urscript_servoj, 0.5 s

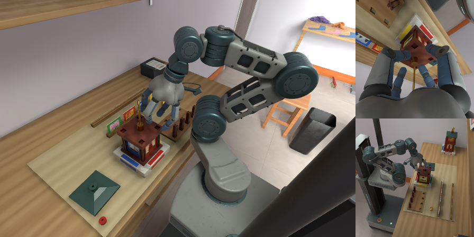R joints 31 -57 -51 139 -16 73 -50, 349 31 218, 24 20 -95, -6 98 19, 35, tips 0 -27 157, 49 0 164, 0 27 158, -48 0 165. Torso joints 575. Base. Camera 31 381 655, 40 -61 -68, -80 -60 8
servoj([0.5396, -0.9883, -0.8864, 2.4225, -0.2786, 1.2815, -0.8809])
rq_move(200)
set_thumb([0.000, -0.027, 0.157])
set_index([0.049, 0.000, 0.164])
set_middle([0.000, 0.027, 0.158])
set_ring([-0.048, 0.000, 0.165])
set_torso([0.575])
set_base([0.000, 0.000, 0.0000])

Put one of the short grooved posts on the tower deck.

servoj([0.7359, -0.9486, -0.7785, 2.4515, -0.3101, 1.2671, -1.0796])
rq_move(201)
set_thumb([0.000, -0.026, 0.158])
set_index([0.032, 0.000, 0.161])
set_middle([0.000, 0.027, 0.157])
set_ring([-0.032, 0.000, 0.161])
set_base([0.000, 0.000, 0.0002])
